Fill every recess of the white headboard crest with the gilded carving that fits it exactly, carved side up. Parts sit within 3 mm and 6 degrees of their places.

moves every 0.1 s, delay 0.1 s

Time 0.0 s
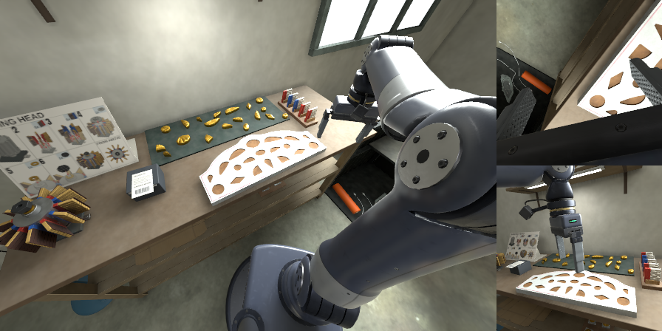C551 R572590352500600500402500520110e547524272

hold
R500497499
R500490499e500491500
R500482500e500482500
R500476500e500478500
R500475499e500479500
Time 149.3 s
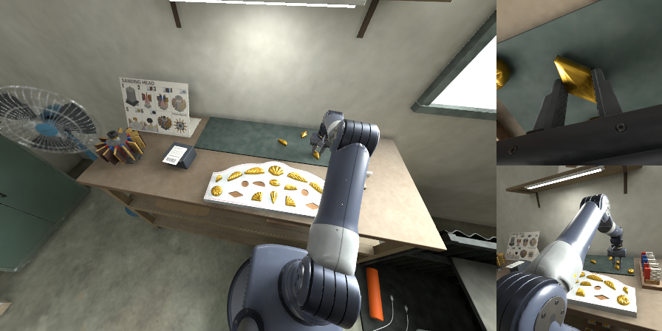C551 R593669406501600500403500525030e568574333

R500482499
R498479492500497500500
R494474481500491500500
R490476467500485500500
R486483455500481500500
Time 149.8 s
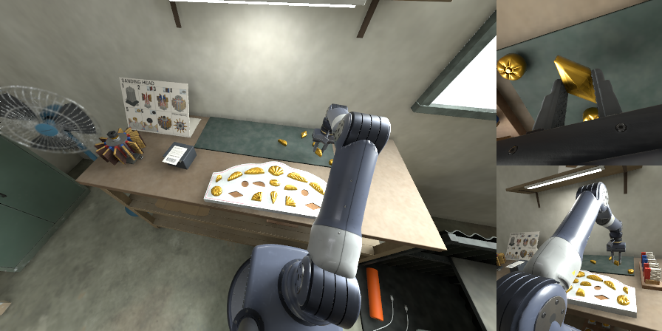C551 R591658401501600501401501516030e567566329

R483490447500478500500
R482493443500476500500
R482494441500474500500
R482495439499471500500
R482496439499471500500
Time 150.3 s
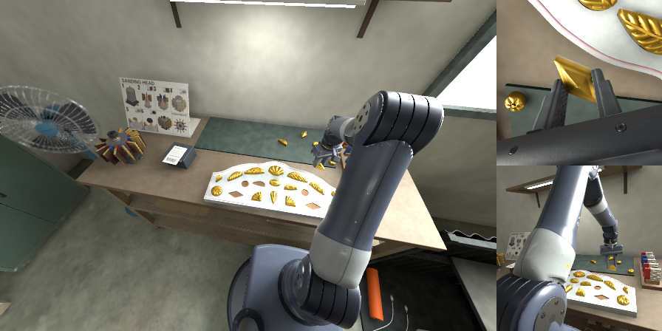C551 R581654369501600501406501466030e560540307

R483498439499472500500
R482499438499473500500
R482501438499474500500
R484508445500477500500
R487518457500481500500
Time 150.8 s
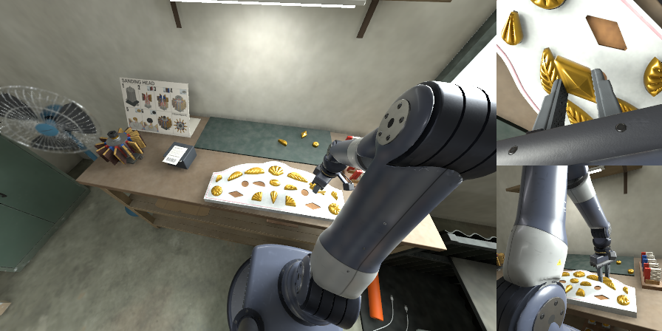C551 R572655337501600502434502425030e554529288

R492523472499487500500
R497521488
R500513497
R500505500
hold
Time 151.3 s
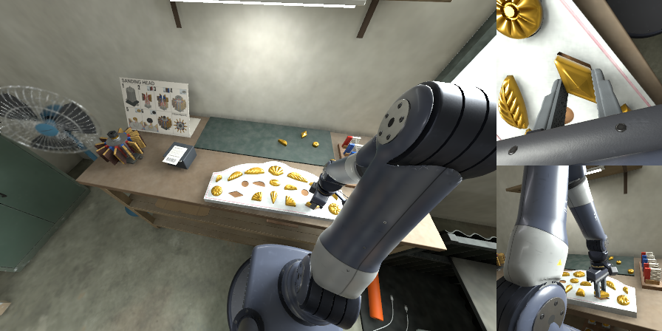C551 R570664329501600501443501418030e555531291

hold
hold
R500502499500499500495
R500505499
R500506499
R500506499
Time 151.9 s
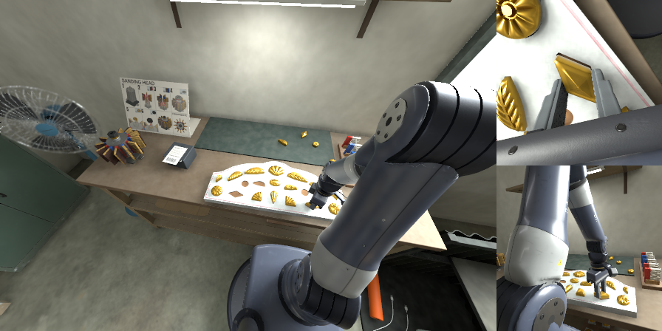C551 R569665330501600501443501418030e556532293

R500506499
R500505500
R500503500
hold
hold
R500501500500500500512
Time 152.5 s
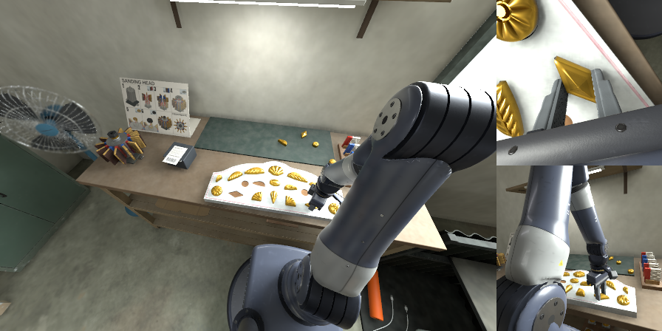C551 R569667330501600501443501418030e557533295

hold
hold
hold
hold
hold
R500495499
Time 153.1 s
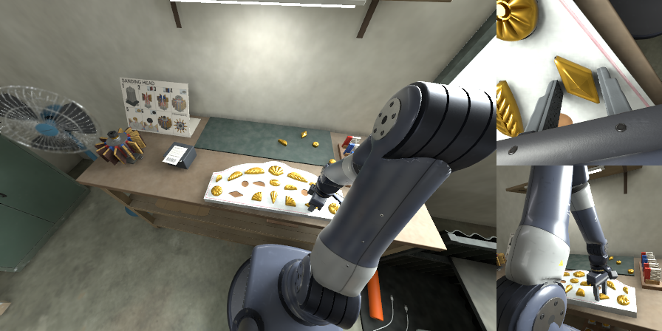C551 R569667330501600501443501417042e557533295

R500489499
R500484499
R502481502
R509479513500497500500
R518478525500494501500
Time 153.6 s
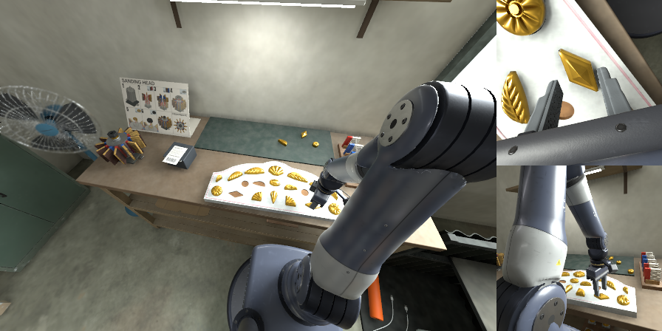C551 R571659332501600501445501417042e555530288

R527485539500491501500
R532494548500489500508
R535500552500488499500
R535501551500488499500
R536501552501488500500
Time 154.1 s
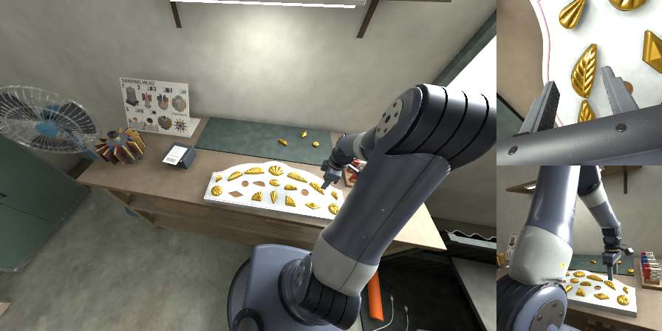C551 R586655354500600500461500408050e561535298

R535501552501487500500
R534502550500488500500
R533503550500488500500
R532505548501490499500
R530508544501491499500
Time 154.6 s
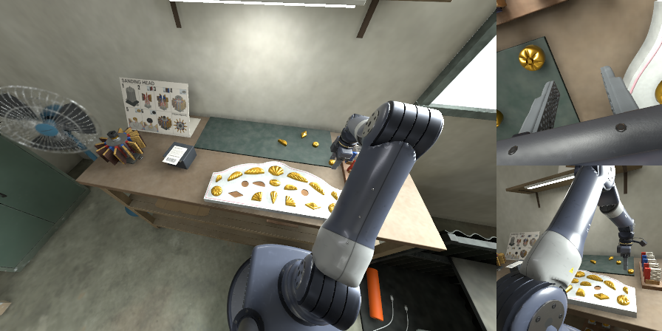C551 R606656384500600500484500401050e573556319

R520513529501494500500
R509515513501497500500
R503510504501498499500
hold
hold
